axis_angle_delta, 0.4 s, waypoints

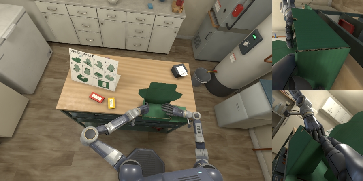R 504 -94 891, 7 65 -76, 22 74 64, 27, tips 49 106 74, 27 143 97, 4 154 102, -17 145 97, -40 122 86. L 548 115 914, 71 -2 -71, 2 100 -1, 3, tips 14 -38 123, 22 -56 124, 4 -57 124, -12 -57 121, -28 -57 109. Base. Camera 159 254 1972, 45 -6 -89, 5 -99 9

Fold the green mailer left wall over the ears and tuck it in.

right position: 0.1 0.1 -0.1; rotation: -0.94 -0.30 0.17 0.7; gripper: 3.0; thumb: 0.1 -0.2 0.4; index: 0.0 0.0 0.0; middle: 0.0 0.0 0.0; ring: 0.0 0.0 0.0; little: 0.1 -0.1 0.2
left position: -0.1 -0.1 -0.7; rotation: 0.09 0.05 -0.99 0.5; gripper: 0.0; thumb: 0.5 -3.4 -1.9; index: -0.2 1.5 -0.7; middle: 0.0 0.6 -0.3; ring: 0.1 0.3 -0.1; little: 0.1 0.1 0.0
base: 0.0 0.0 0.0
